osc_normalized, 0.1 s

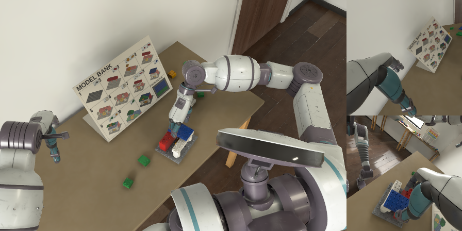R 559 96 108, -1 1 -100, -65 76 1, 47, tips 23 12 153, 22 104 154, 9 54 92. L 498 552 333, 0 1 -100, -100 0 0, 119, tips 22 14 152, 30 -130 154, 6 -130 154. Base. Camera -94 308 1240, 53 -15 -84, -28 -96 0

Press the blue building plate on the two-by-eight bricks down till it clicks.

[-0.052, 0.057, 0.000, 0.012, 0.014, -0.001, 0.21, 0.000, 0.000, 0.000, 0.000, 0.000, 0.000, 0.000, 0.000, 0.000, 0.000, 0.000, 0.000, 0.000, 0.000, 0.000, -1.00, 0.000, 0.000, 0.000, 0.000, 0.000, 0.000, 0.000, 0.000, 0.000, 0.000, 0.000, 0.000]
